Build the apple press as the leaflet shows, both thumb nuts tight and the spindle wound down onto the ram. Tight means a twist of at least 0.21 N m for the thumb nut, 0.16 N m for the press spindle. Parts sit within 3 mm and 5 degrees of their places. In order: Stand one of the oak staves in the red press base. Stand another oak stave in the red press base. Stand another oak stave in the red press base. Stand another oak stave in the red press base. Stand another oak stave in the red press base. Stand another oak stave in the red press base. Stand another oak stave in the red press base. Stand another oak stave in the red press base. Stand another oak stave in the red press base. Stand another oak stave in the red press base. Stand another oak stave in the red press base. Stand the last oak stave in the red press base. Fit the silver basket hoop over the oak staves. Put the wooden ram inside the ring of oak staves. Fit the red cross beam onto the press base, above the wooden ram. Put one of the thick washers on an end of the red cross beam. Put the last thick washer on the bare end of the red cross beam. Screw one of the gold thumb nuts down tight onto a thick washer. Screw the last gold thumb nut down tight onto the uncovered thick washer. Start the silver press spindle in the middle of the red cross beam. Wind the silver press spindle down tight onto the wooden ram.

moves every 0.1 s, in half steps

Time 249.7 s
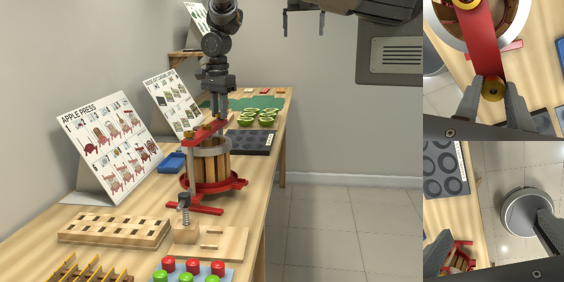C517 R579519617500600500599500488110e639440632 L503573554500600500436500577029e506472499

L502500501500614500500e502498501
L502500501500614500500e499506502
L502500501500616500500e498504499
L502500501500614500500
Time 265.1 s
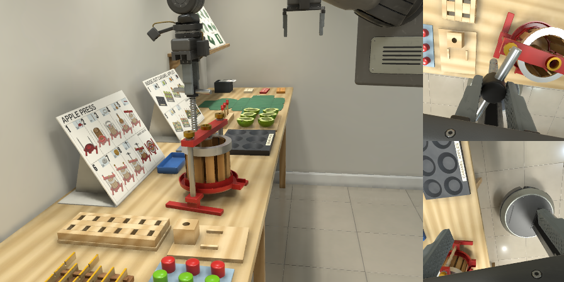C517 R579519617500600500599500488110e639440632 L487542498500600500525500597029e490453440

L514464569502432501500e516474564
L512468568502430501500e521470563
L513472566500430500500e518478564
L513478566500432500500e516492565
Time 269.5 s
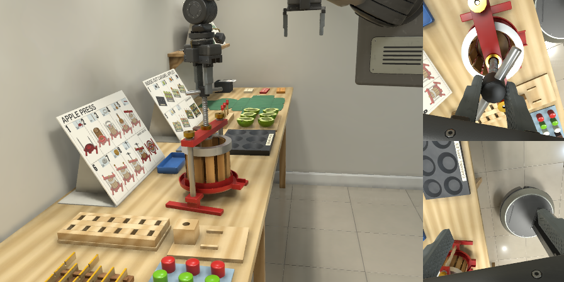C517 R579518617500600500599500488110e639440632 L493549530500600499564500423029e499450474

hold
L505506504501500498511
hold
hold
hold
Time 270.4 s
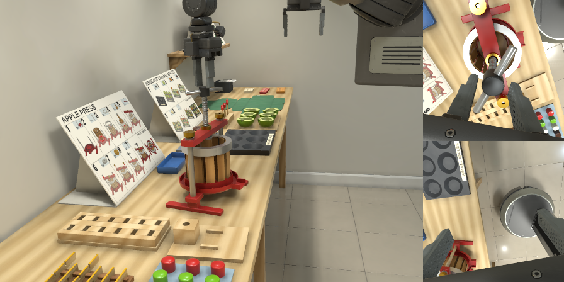C517 R579519617500600500599500488110e639440632 L493543529500600500564500423040e500448473

L513480464500500500467
L515496461
L512502462
L505514467
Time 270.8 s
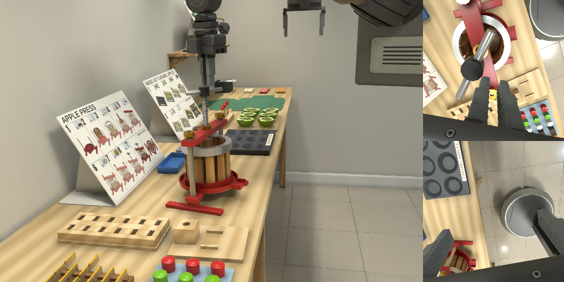C517 R579519617500600500599500488110e639440632 L496542522500600500564500423012e499445466

L498526475
L484532487
L471530496
L456520507
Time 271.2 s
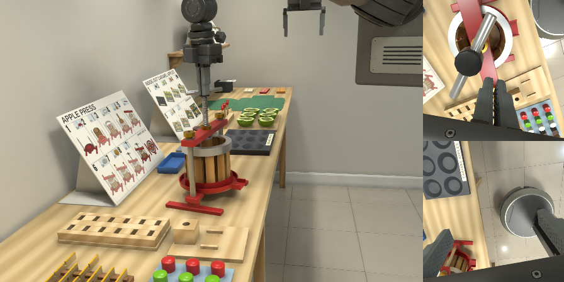C517 R579519617500600500599500488110e639440632 L492549519500600500564500423004e496448464

L446510518e490530513
L450502535499498502500e495530528
L463502547500496500500e503524543
L477500560501494503500
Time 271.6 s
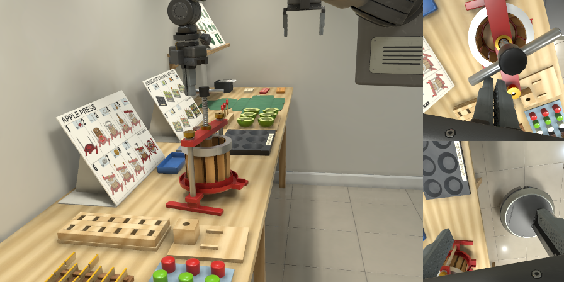C517 R579518617500600500599500488110e639440632 L483549527501600500565499424004e495454470

L495502563501494503500
L517502562500494500500
L534502554500494500500
L547500542502494501500
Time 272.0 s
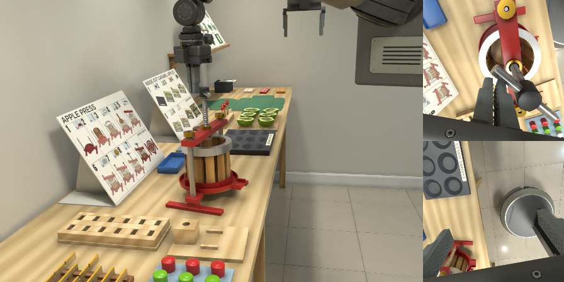C517 R579519617500600500599500488110e639440632 L487550539500600500569500427004e499456481

L556500526502494501500
L561500504500494500500
L564500488500494500500
L555500469500494500500
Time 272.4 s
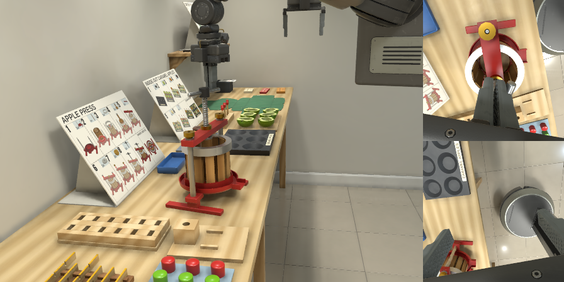C517 R579519617500600500599500488110e639440632 L497550540500600500571500430003e500456482

L544502453500494500500
L527502442500494500500
L510500435500494500500
L490500437499494497500
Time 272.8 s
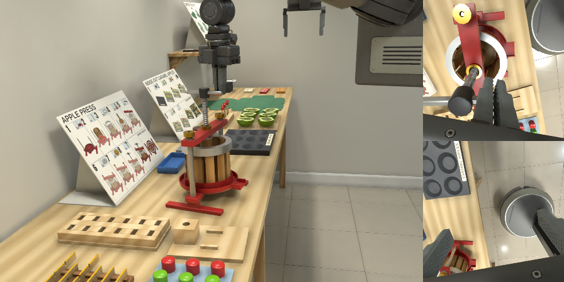C517 R579519617500600500599500488110e639440632 L503550527499600500575501433004e497454473

L472502443499494497500
L456502455498494499500
L444502468500494500500
L437502489500494500500
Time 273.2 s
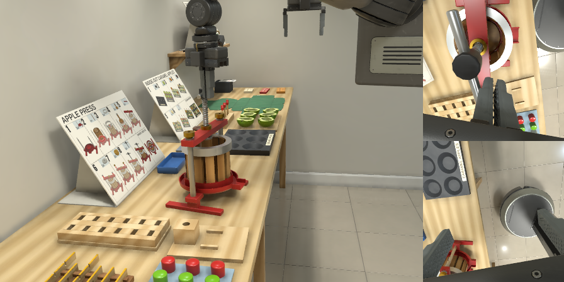C517 R579519617500600500599500488110e639440632 L494551519500600500577500437004e493455463

L439502506500494500500
L443500528499494502500e507504529
L452500541499494502500e512504544
L468500556500494500500
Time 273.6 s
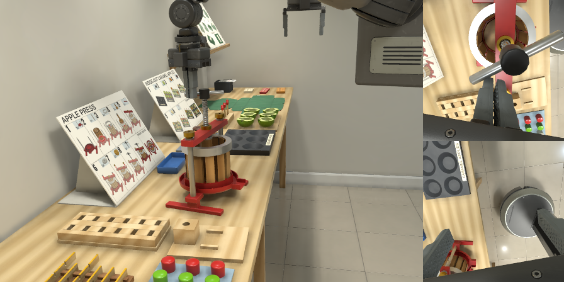C517 R579518617500600500599500488110e639440632 L483551525500600500580500440004e494456467

L484502563500494500500
L506502561501494503500
L525502559501494503500
L542500549
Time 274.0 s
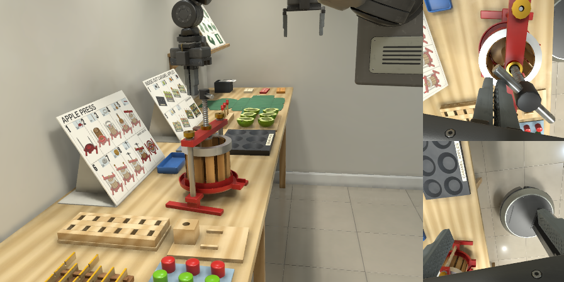C517 R579519617500600500599500488110e639440632 L484551536500600500582500443004e497459479

L552500535500494500500
L561502515500494500500
L564502497500494500500
L560502478500494500500
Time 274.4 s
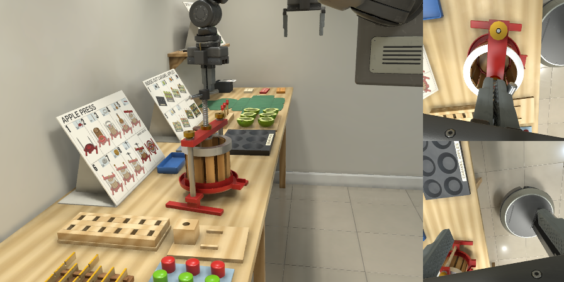C517 R579519617500600500599500488110e639440632 L496551540500600500584500446004e499459483

L551500461501494498500
L535500448501494498500
L520500439500494500500
L499502436500494500500
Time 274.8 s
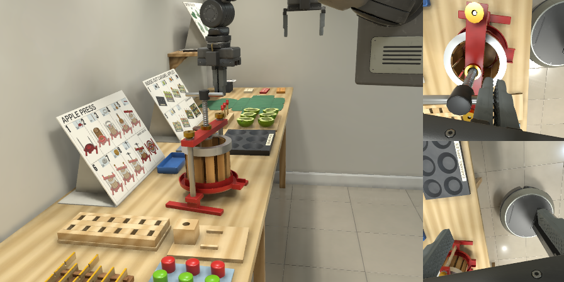C517 R579519617500600500599500488110e639440632 L504552529499600500587501450004e496458475

L481502438500494500500
L462502447498494499500
L450502459498494499500
L440500479500494500500e493500475
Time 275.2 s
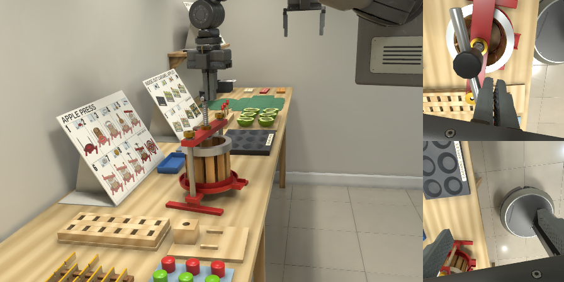C517 R579519617500600500599500488110e639440632 L497552520500600500589500454004e492458464

L439500496500494500500e498500490
L441500516500494500500e503504514
L448502530500494500500
L467502525
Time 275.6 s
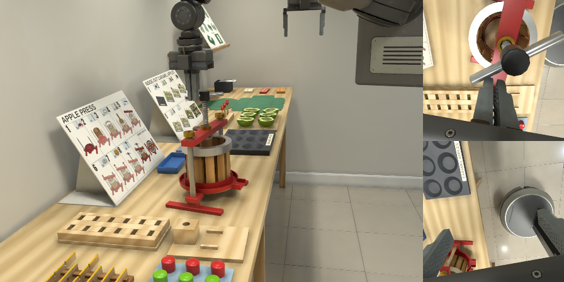C517 R579518617500600500599500488110e639440632 L484552523500600500591500458004e492459465

L486500512
hold
hold
hold
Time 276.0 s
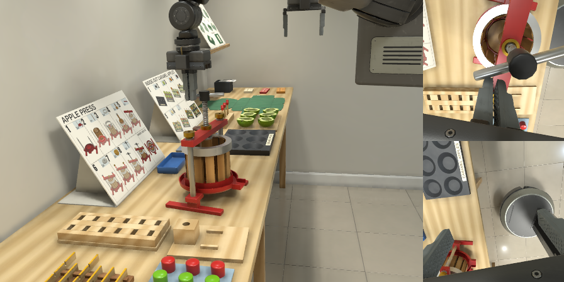C517 R579518617500600500599500488110e639440632 L484552523500600500591500458004e492459467

L493500525500498500500
L487502551500496500500
L497502564500494500500
L513502562500494500500
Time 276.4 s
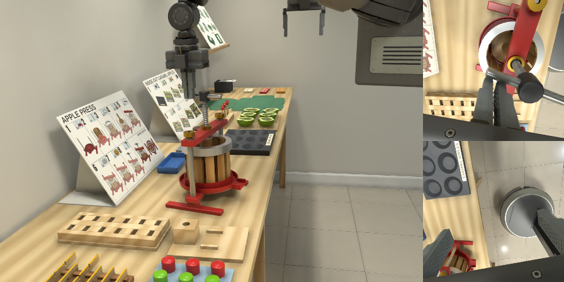C517 R579519617500600500599500488110e639440632 L483553533500600500592500461004e495461475

L533502555500494500500
L547502542500494500500
L559500525502494501500
L562500507502494501500
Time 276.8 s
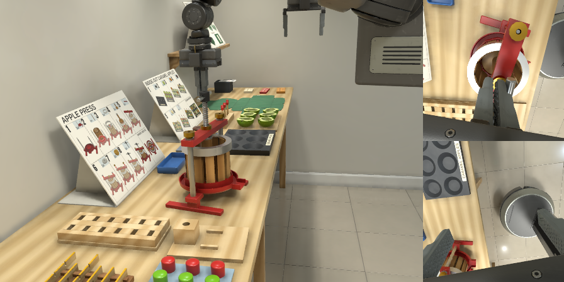C517 R579519617500600500599500488110e639440632 L493553541500600500594500465003e498462482

L562500487500494500500
L556502470500494500500
L543500455500494500500
L529500443500494500500
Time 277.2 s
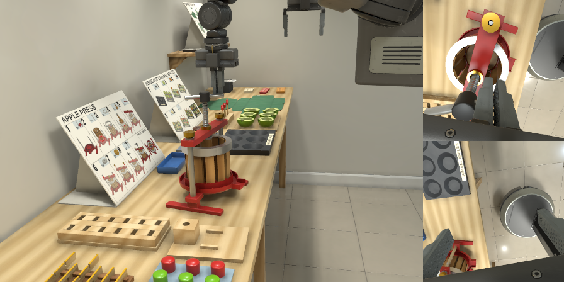C517 R579519617500600500599500488110e639440632 L503553534499600500595501469004e496461478

L510502437498494499500
L493502436499494497500
L472502443501494498500
L457502453500494500500e486496451
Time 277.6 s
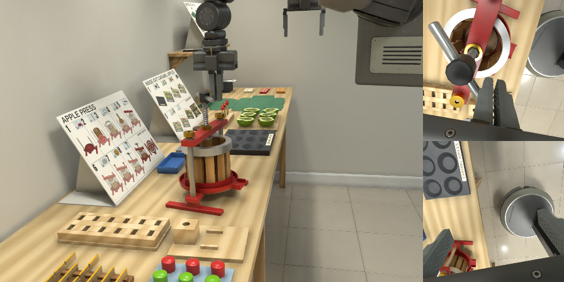C517 R579519617500600500599500488110e639440632 L500553522500600501596500473004e492461467

L443502469498494499500
L436500486498494499500
L437500506500494500500
L442500523499494502500
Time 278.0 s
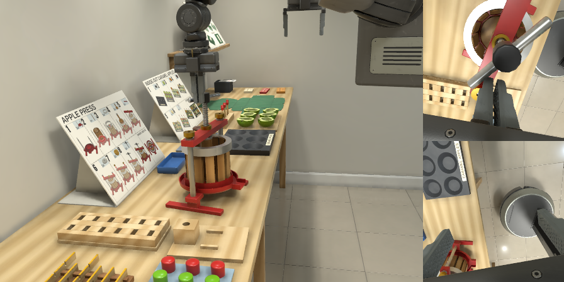C517 R579518617500600500599500488110e639440631 L489554520501600500597499477004e490461462

L454502541499494502500
L468502556500494500500
L486502564500494500500
L503500564501494503500
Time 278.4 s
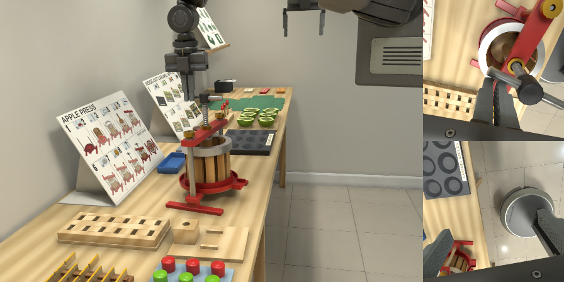C517 R579519617500600500599500488110e639440631 L482554531501600499598499482004e493464473

L525500559501494503500
L540500550502494501500
L553502534500494500500
L560502517500494500500
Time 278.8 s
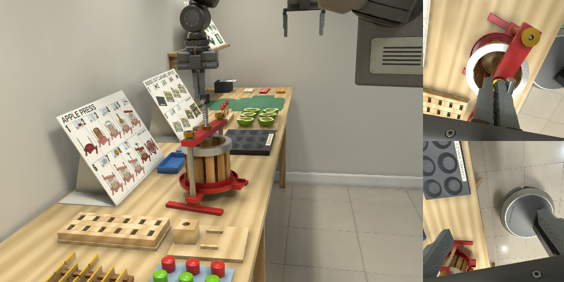C517 R579519617500600500599500488110e639440631 L491554540500600500599500486003e497465482

L564502499500494500500
L561502480500494500500
L551500461500494500500
L537500448501494498500
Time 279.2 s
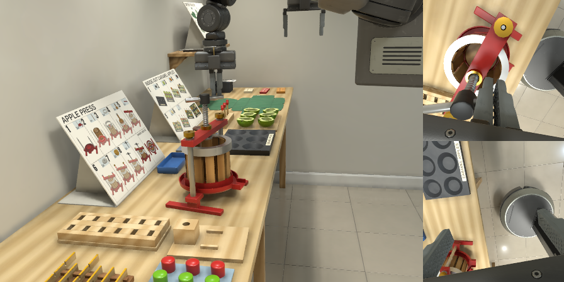C517 R579519617500600500599500488110e639440632 L502555536499600500599501490004e496464480

L520500439501494498500e480492450
L501502435501494498500
L481502438500494500500
L464502446498494499500
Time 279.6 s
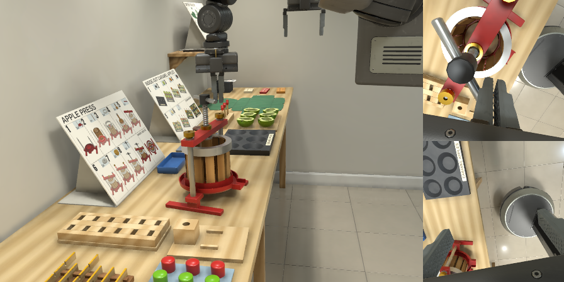C517 R579519617500600500599500488110e639440632 L501555523500600501600500494004e491464468

L449500461498494499500
L442500477500494500500
L438502497500494500500
L440502513500494500500
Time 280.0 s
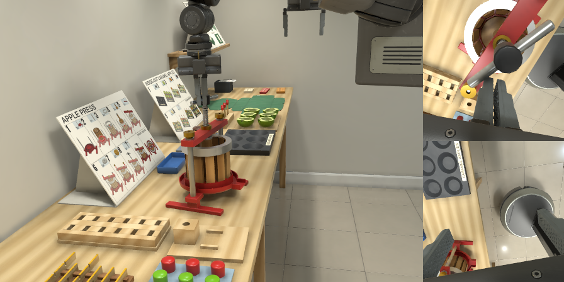C517 R579519617500600500599500488110e639440632 L491555519500600500600500498004e489464462

L446502534500494500500
L458502547499494502500
L477502560499494502500
L492500564
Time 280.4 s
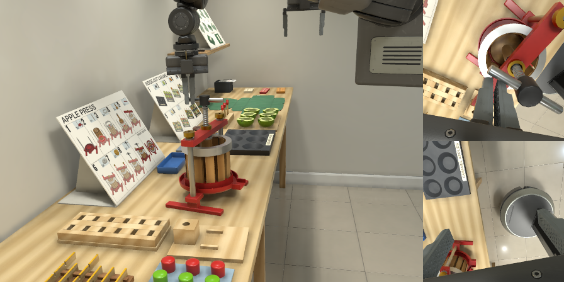C517 R579519617500600500599500488110e639440632 L482556530500600500600500503004e491466471

L513500562500494500500
L527500553500494500500
L536500539502494501500
L535496526
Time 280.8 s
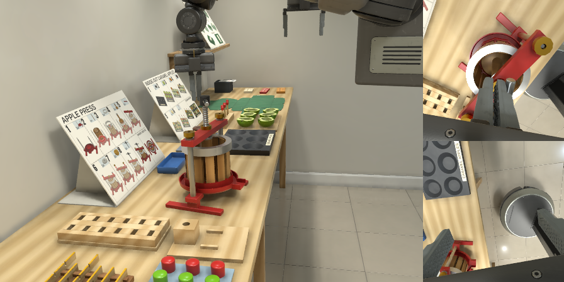C517 R579519617500600500599500488110e639440632 L488556540500600500600500507004e495468481

L521476511
L507456499500500500540e512458497
L506456476e504452476
L514472458e490468457
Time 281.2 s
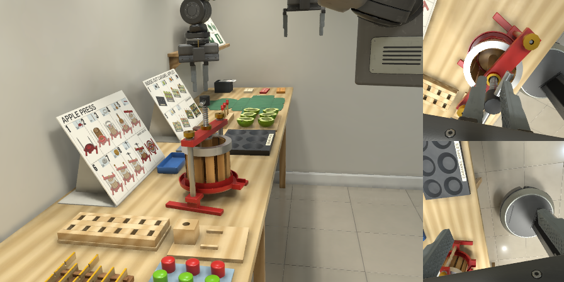C517 R579519617500600500599500488110e639440632 L490548538500600500600500507026e497461480

L518488449
L517496451
L510498467
hold
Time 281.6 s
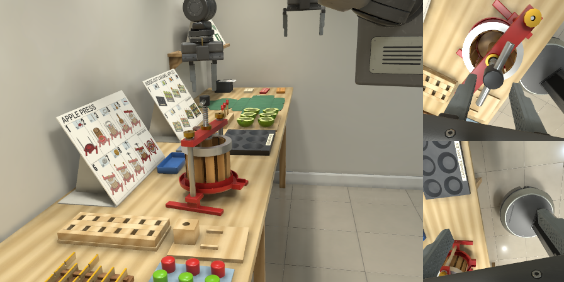C517 R579518617500600500599500488110e639440632 L493547530500600500600500507044e494459471

L502500501
hold
hold
L499516497500496500500
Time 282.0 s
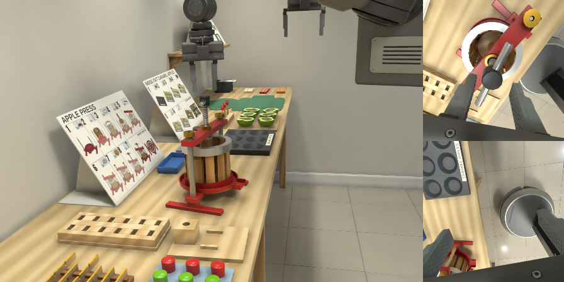C517 R579519617500600500599500488110e639440632 L493548530500600500600500507044e494459471

L499532497
L498540499500496500500
L499536502500496500500
L500522500500496500500
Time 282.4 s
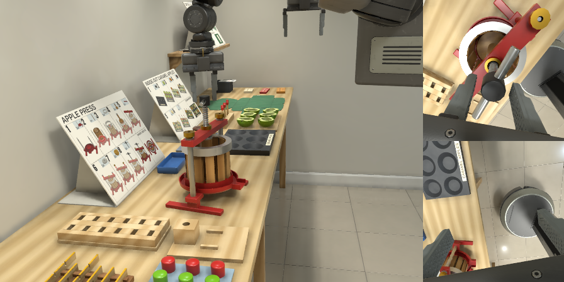C517 R579519617500600500599500488110e639440632 L493555530500600500599500510044e492464472

hold
hold
L501500498500500500460
L500500500500500500460
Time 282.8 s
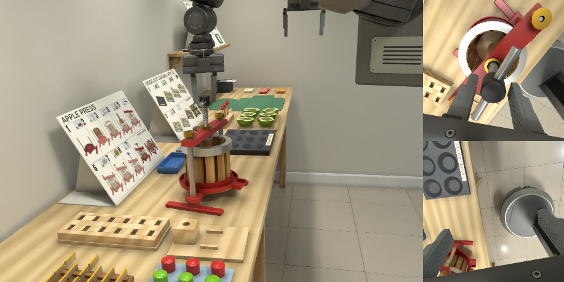C517 R579518617500600500599500488110e639440632 L493556530500600500599500511040e492465472

L500500500500500500460
hold
L500500500500504500500
L500500500500528500500
